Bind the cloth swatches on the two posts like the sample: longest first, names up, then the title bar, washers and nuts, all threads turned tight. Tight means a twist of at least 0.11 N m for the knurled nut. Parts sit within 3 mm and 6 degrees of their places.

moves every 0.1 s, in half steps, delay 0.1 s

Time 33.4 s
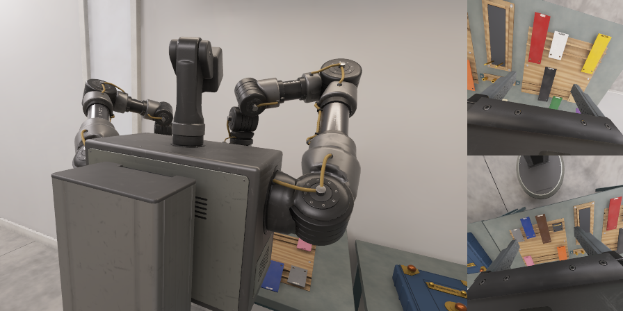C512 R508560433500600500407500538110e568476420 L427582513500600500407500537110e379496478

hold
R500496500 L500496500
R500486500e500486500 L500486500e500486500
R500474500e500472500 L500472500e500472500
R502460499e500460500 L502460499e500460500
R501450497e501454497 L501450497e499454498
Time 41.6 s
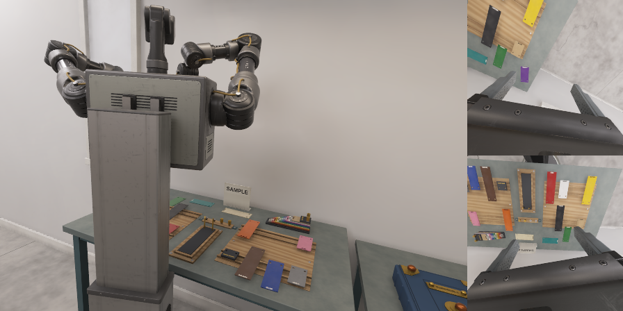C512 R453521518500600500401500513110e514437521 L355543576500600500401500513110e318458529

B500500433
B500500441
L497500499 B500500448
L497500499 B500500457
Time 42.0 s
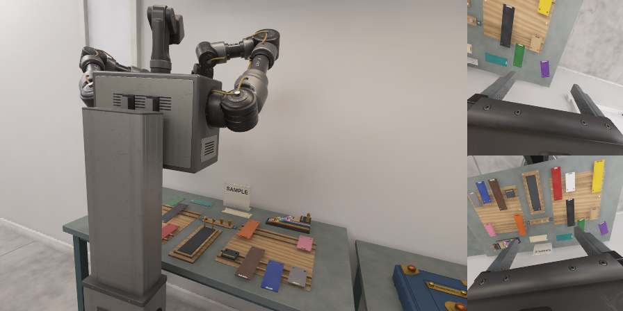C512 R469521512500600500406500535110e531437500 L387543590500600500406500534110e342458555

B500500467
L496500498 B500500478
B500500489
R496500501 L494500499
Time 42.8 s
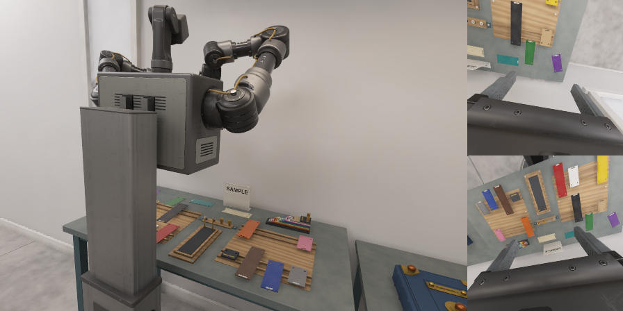C512 R475521509500600500410500543110e535437493 L400543594500600500410500543110e350458561

R503502498500502500500 L503500498500502500497
R505514497500510500500 L505510494500512500500
R509532492500522500492 L509524489500526500491
R517556486500540500500 L518546480500546500500
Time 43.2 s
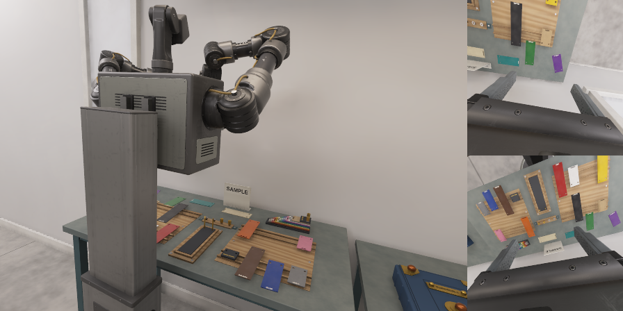C512 R476523509500600500412500547110e536439495 L401544593500600500412500548102e351459562

R526578482500556500486 L527562472500564500493
R531594479500568500500 L534574468500576500500e518542526
R534602475500574500493 L536578464500584500493e522548529
R534604472501576502500 L535580462500586500500e526560531
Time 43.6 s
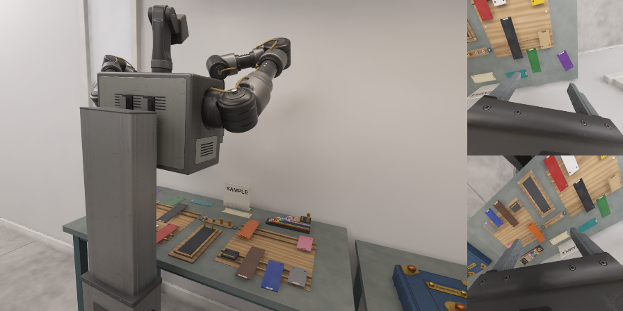C512 R481539505500600500437500578090e540451502 L406557587500600500442500581088e354466567

R532604473500576500494 L535578462500586500493
R532604473500576500500 L535580462500586500500
R532604473500576500493e513584530 L535578462500586500492e535558527
R536602471500578500500e511576524 L534576465499584498500
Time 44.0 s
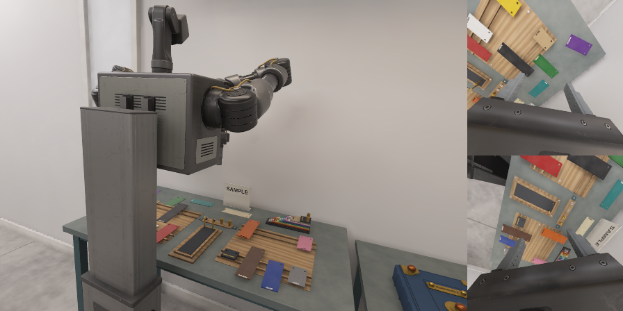C512 R488560500500600500485500599077e543468508 L413573580499600500499500600074e361477573

R537602470500580500493e502556518 L532574466499586498496
R541598467500582500500e499540513 L531574464500586500500
R542592466500582500500e508552509 L531574464500586500500e545556516
R549588462500580500500e527576501 L533574463500586500500
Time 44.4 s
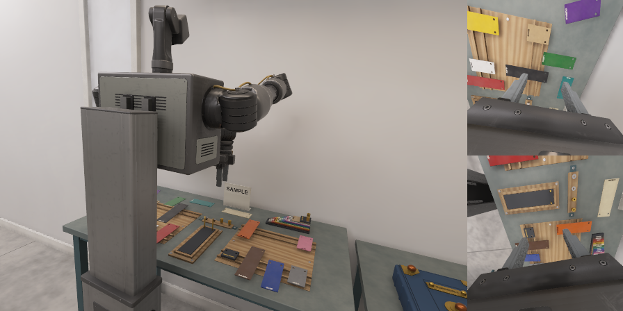C512 R496581494500600500540501592069e544479511 L420589573499600500555500583068e370487577

R554586458500578500500e548594489 L534576465499586498500
R560584457500578500500e565598475 L534574465500586500500e543568510
R562582453500578500500e588618448 L534572465500586500500e537574501
R566578448500580500500e607628415 L531570464502586499500e544564497
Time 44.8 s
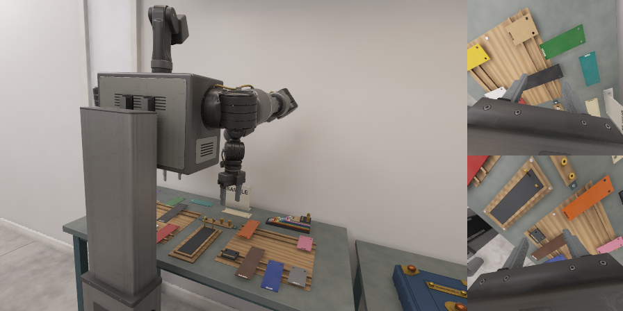C512 R507598486499600500582501557069e557499506 L426604566499600500593501538068e380501578

R568574444500580500500e612622388 L530568465501586497500e550550495
R571570444502580499500e604600372 L526558470499582498500
R569568446502580499500e594590354 L520550477500574500500e532542493
R560560452500578500500e575566362 L516546484502550499500e515552490
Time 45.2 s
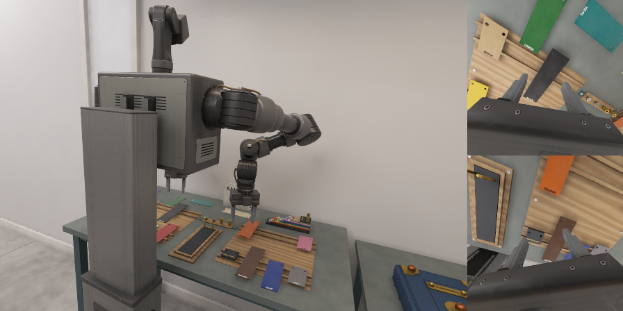C512 R520613475499600500600501504069e579521481 L432617560500600500598500481068e389510578

R549550462500568500500e552540385 L508546487500526500500
R534544475500546500500 L504544492
R522542483500522500500 L503538498
R512542489 L502524499
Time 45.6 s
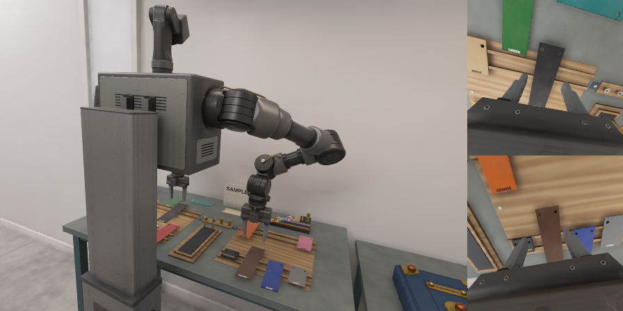C512 R530624468499600500593500464069e587528462 L434626558499600500593500463068e391519576

R508536494
R503522498502500499500
hold
L498500501
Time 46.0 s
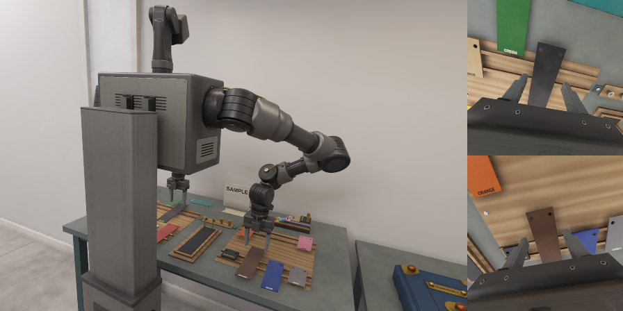C512 R531630467500600500593500463069e587531459 L435628558499600500593500464068e391519576

hold
hold
R500500500 L500514500505500497500
L498528501507500493500
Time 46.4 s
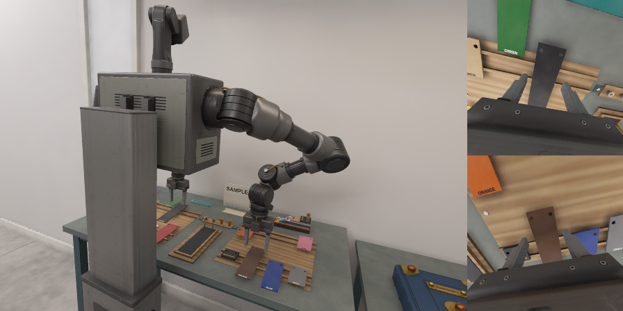C512 R531630467500600500593500463069e587531459 L434628558500600500593500464068e391520576

L497540502509500492500
L499542503507500493500
L501534502
L501520502
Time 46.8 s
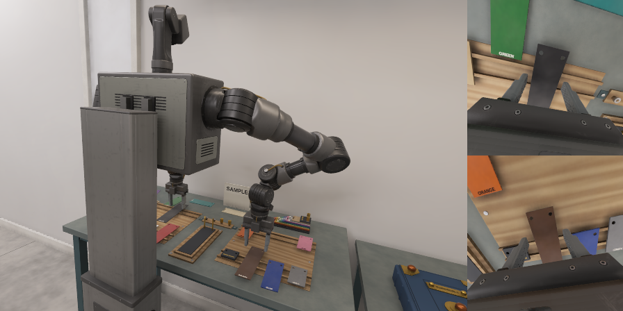C512 R531630467500600500593500463069e587531459 L434636558504600505593498464068e388526574

L503508501502500499500
hold
L499500498
hold
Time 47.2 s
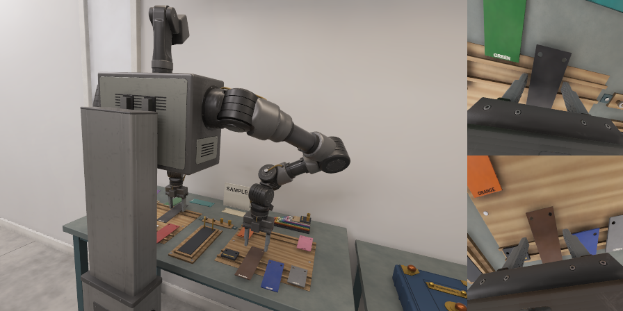C512 R531630467500600500593500463069e587531459 L435638558505600506593498464068e388527574

L498500501500500500479
L500500500
hold
hold
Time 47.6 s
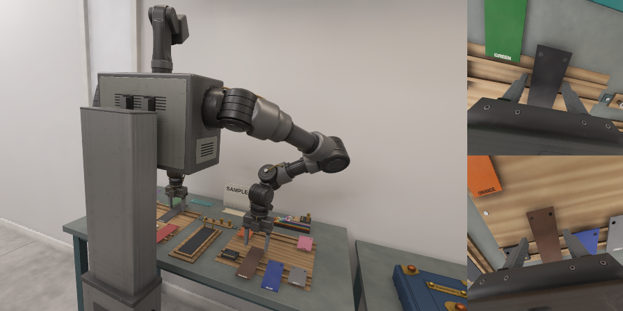C512 R531630467500600500593500463069e587531459 L434638559505600506593497464065e388527574

hold
hold
L500500500
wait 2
L500494500497500502500
L499486498495500503500
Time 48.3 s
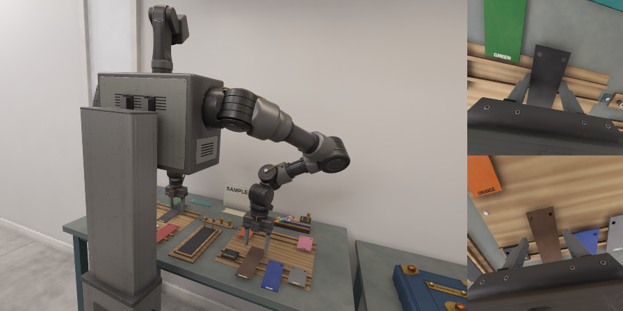C512 R531630467500600500593500463069e587531459 L434637558505600505593498464057e388527574

L499482498493500507500
L498480494491500508500
L506468484
L516454470497500502500
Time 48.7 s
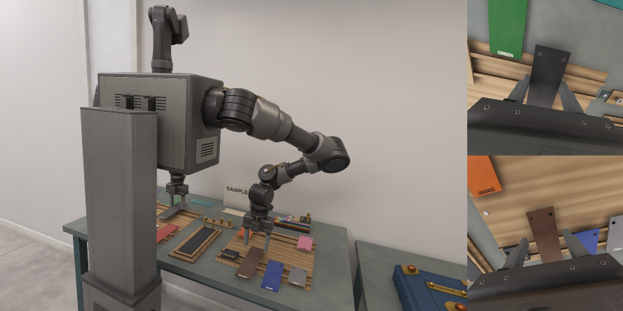C512 R531630467500600500593500463069e587531459 L434634558501600501593500464057e390525575

L530436451
L540424434e560458503
L549436419
L558456407
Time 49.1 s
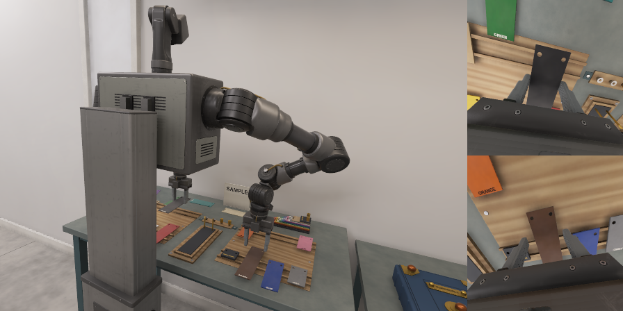C512 R531630467500600500593500463069e587531459 L442620545501600500593500464057e401517576

L561478401
L561492398
L560500396500502500500
L561500398
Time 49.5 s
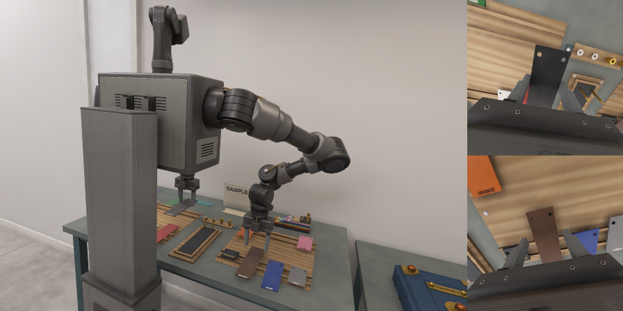C512 R531630467500600500593500463069e587531459 L455617525500600500593500463057e423520569

L561500398e610514435
L561500398
L560500399
L556500404
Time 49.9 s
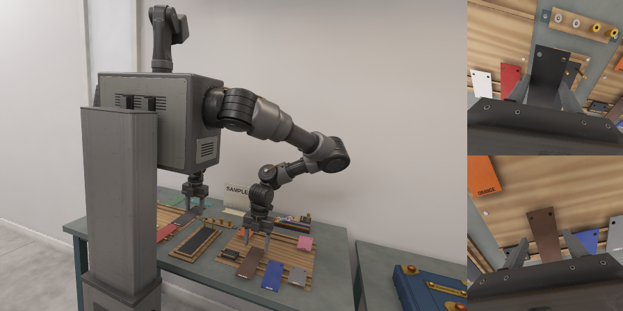C512 R531630467500600500593500463069e587531459 L467617505500600500593500463057e444524555

L545498424
L532500444
L519508470
L508514487
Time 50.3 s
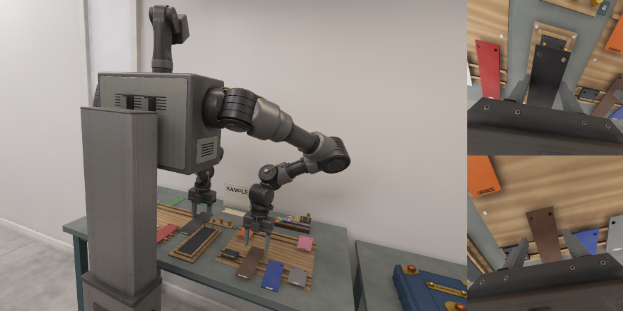C512 R531630467500600500593500463069e587531459 L475618493500600501593500463057e454526544

L502512496
hold
hold
hold
L502500513
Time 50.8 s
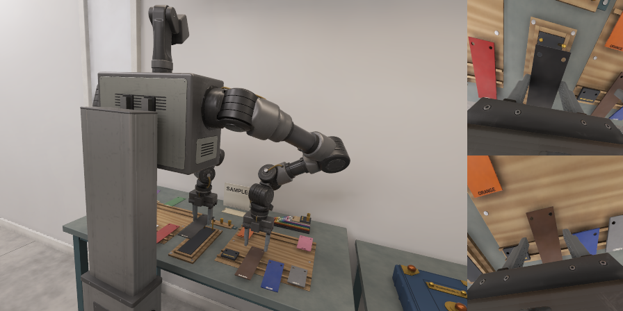C512 R531630467500600500593500463069e587531459 L475619492500600500593500463057e454527543

L505502525500502500500
L505504528
L505506521
L502508511
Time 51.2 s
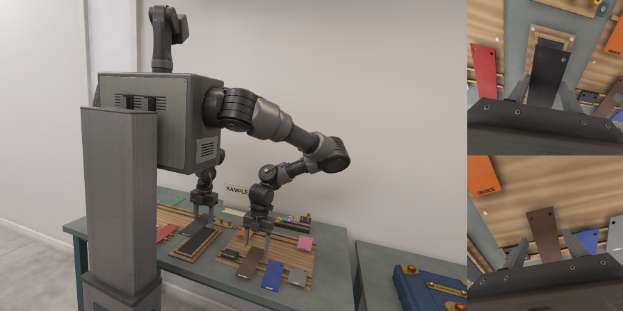C512 R531630467500600500593500463069e587531459 L476620496500600500593500462057e452527546

R499502498 L501510504
R497512495 L500514500
R494524492 L499518498
R497532495 L499528498
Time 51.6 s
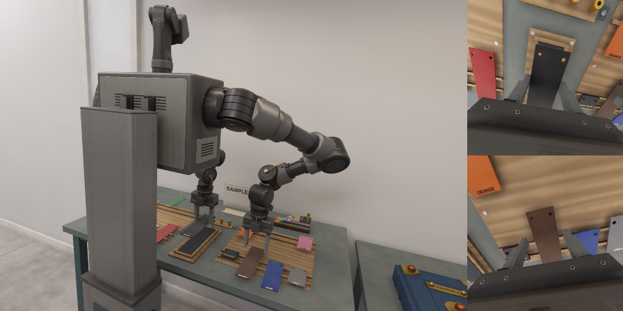C512 R531631466500600500593500463069e587533458 L476622497500600500593500462057e451529546

R499534498 L500540500
R498528501 L500550500e484544491
R498518501 L498554501e477554491
R498508501 L498544501e480546492
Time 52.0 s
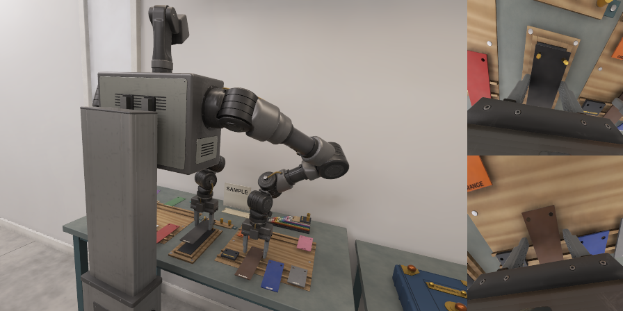C512 R530637466500600500593500463069e586536457 L476629497500600500593500462057e450534545

L498530501
L500514500
hold
hold
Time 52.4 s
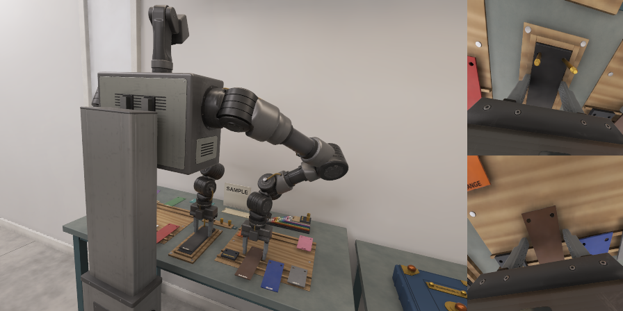C512 R530638466500600500593500463069e586537456 L476636497500600500593500462057e447540543

R500500500500500500478 L500500500500500500511
hold
hold
hold
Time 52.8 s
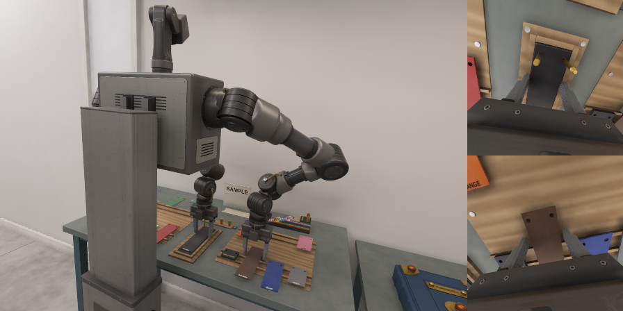C512 R530638466500600500593500463060e586537456 L476636497500600500593500462068e447540543

hold
hold
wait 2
R497478502 L491482501
R487452506 L478464503
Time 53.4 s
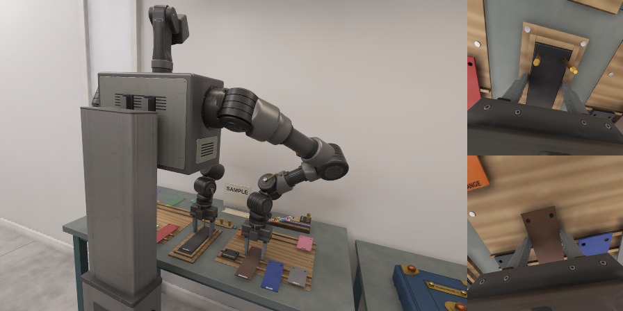C512 R530638466500600500593500463057e586536457 L476636497500600500593500462068e447540544

R470424516e486464572 L454464507
R450412526e465458616 L430476514
R428420539e432464653 L406490518
R408440550e396478667 L388496520
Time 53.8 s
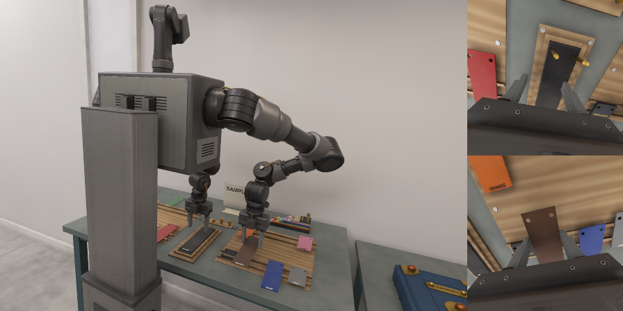C512 R523623469499600501593501463057e579529476 L466630499500600500593500462068e441537551

R396466556e373490659 L381500520
R391486557e370496632 L383500519
R390498555e372496606 L392500515
R390500555e368480594 L402500513
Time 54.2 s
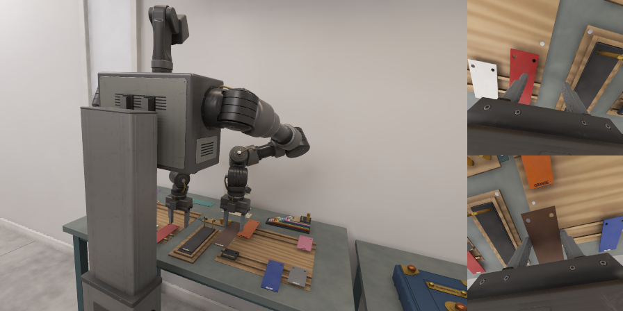C512 R503617481500600500593500463057e553528503 L442630503501600500593499462068e426540559

R395500555e378476576 L426500512
R399498554e393486553 L448500509
R417500542e420496532 L473500504
R439500532
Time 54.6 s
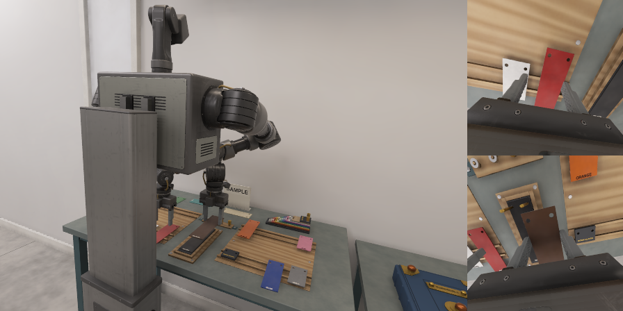C512 R481617491500600500593500463057e531525515 L428630505501600500593499462068e418541562

R468508517 L502500499
R486514507
R497512502 L502500499500498500500
hold
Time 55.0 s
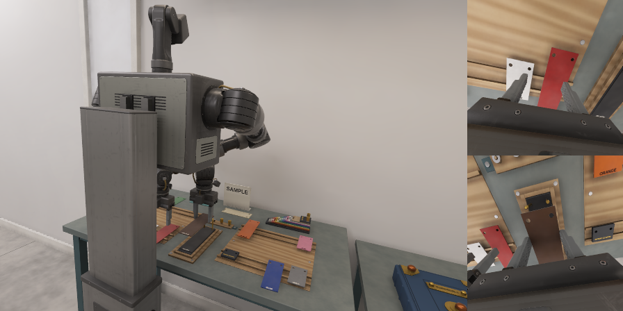C512 R475619494500600500593500463057e527526516 L428630504500600500593500462068e418541562

hold
hold
hold
R505502511
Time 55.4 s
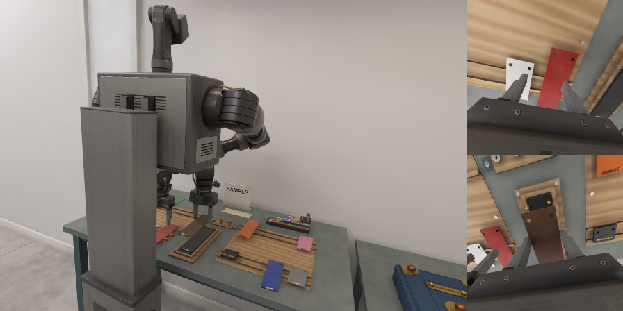C512 R475619494500600500593500463057e527526515 L428630504500600500593500463068e418541562

R510504522
R511504524
R507506517
R504508509
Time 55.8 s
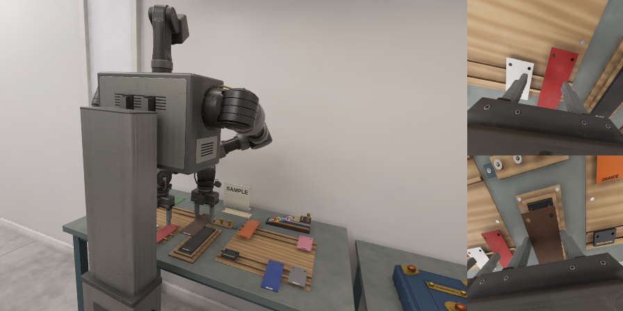C512 R477620498500600500593500463057e530526515 L428630504500600500593500463068e418541562

R501510502
R499512498
R499516498
R500526500
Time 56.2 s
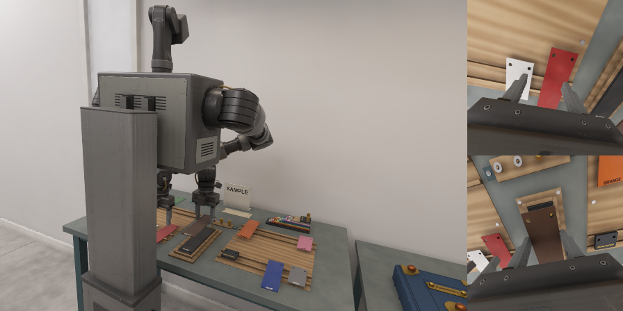C512 R477622499500600500593500463057e530528514 L428630504500600500593500463068e418541562

R500538500
R502548499
R502550499
R500542500
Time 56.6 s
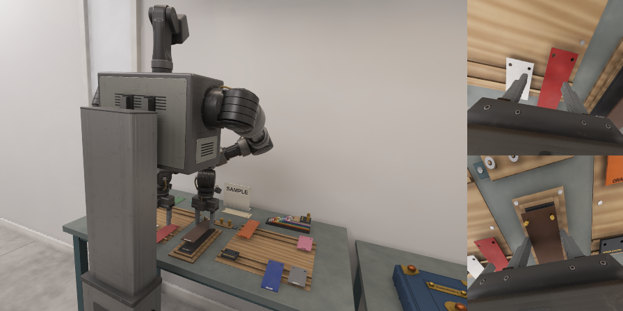C512 R477630499500600500593500463057e530535511 L428630504500600500593500463068e418541562

R500530500500500500511
hold
R499504498
hold
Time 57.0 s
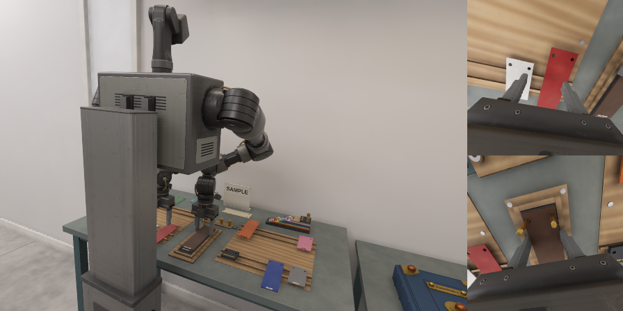C512 R477635499500600500593500463068e530537510 L428630504500600500593500463068e418541562

hold
R500500500
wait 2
R500480500
R503456501e501464516 L502502499
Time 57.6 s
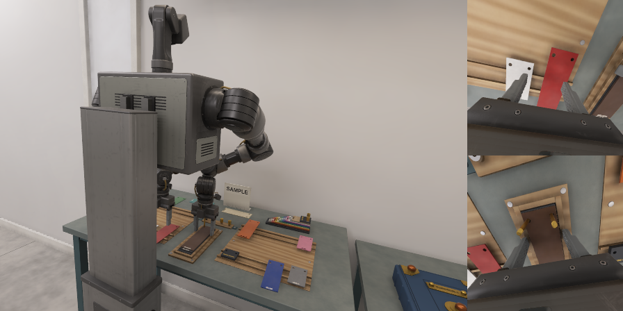C512 R477634499500600500593500463068e530537510 L428630504500600500593500463068e418541562

R512426507e512440521 L511508495
R525410512e526422521 L522518490
R550412524 L529532485
R575428532 L530540484
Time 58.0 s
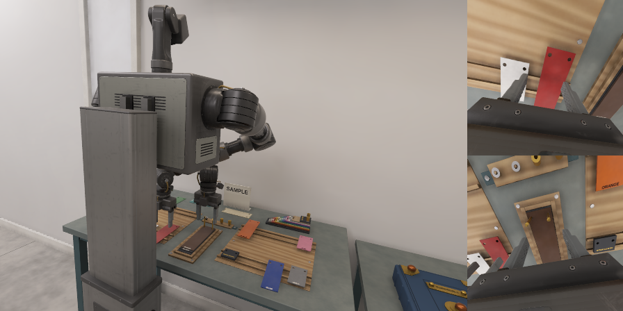C512 R482618501500600500593500463068e535523514 L432633503500600500593500463068e419544560

R594456542 L522534490
R602480547 L511520495
R607496551 L503508501500500500500
R607502551 L500504500500500500479
